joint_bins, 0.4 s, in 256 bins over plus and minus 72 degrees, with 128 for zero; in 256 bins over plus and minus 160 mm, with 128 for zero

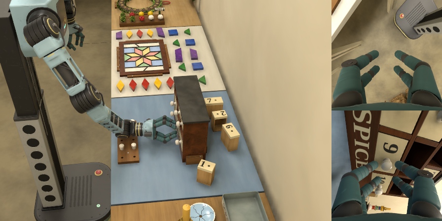R joints 28 24 -94 48 -67 -74 136, 534 -260 81, 98 -18 4, 1 25 97, 31, tips 19 -24 131, 19 24 131, -19 20 130, -19 -20 130. L joints 8 115 -96 131 -3 -12 135, 91 423 135, 7 -7 -99, -72 -70 0, 30, tips 19 23 131, 19 -23 131, -19 -23 131, -19 23 131. Torso joints 897. Base. Camera 344 -1480 1215, 10 76 -64, 99 -13 0

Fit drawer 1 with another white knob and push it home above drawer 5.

125 133 127 138 128 123 125 68 128 129 129 128 128 128 128 130 129 128 126 129 128 128 128 128 128 128 128 70 128 128 128 128 128 128 128 128 128 128 128 128 128 128 128 128
